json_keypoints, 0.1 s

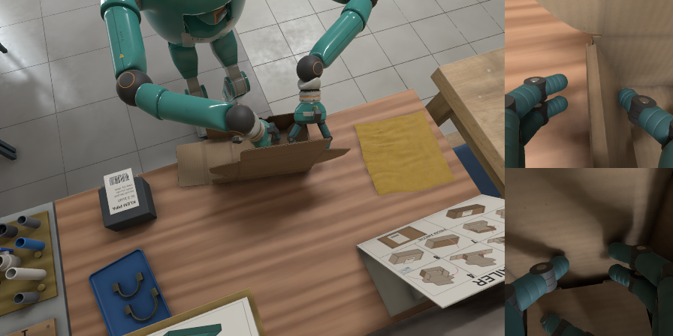R 637 38 802, 4 45 -89, -96 27 9, 36, tips 0 -27 145, 12 26 146, -12 26 146. L 707 118 833, 76 -24 -60, -31 -95 -2, 46, tips 0 36 145, 12 -28 147, -12 -28 147. Base. Camera 975 -185 1646, -33 14 -93, 38 93 1
{"right": {"points": [631.6, -16.2, 909.3, 663.6, 29.9, 799.5, 609.9, 45.3, 804.7], "thumb": [0.0, -27.2, 144.7], "index": [11.5, 25.7, 146.1], "middle": [-11.5, 26.3, 146.1]}, "left": {"points": [615.5, 146.1, 905.6, 696.8, 86.3, 832.8, 717.4, 149.5, 834.2], "thumb": [0.0, 35.8, 144.9], "index": [11.5, -27.7, 146.9], "middle": [-11.5, -27.8, 146.6]}, "base": [0.0, 0.0, 0.000]}

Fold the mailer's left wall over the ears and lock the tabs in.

{"right": {"points": [633.6, -15.2, 889.8, 671.1, 28.3, 778.5, 602.5, 47.7, 786.1], "thumb": [0.0, -39.6, 147.8], "index": [11.5, 30.8, 148.1], "middle": [-11.5, 26.5, 146.1]}, "left": {"points": [618.4, 147.3, 901.9, 699.7, 88.0, 828.9, 720.0, 150.2, 830.2], "thumb": [0.0, 34.1, 145.4], "index": [11.5, -28.0, 147.0], "middle": [-11.5, -27.6, 146.6]}}
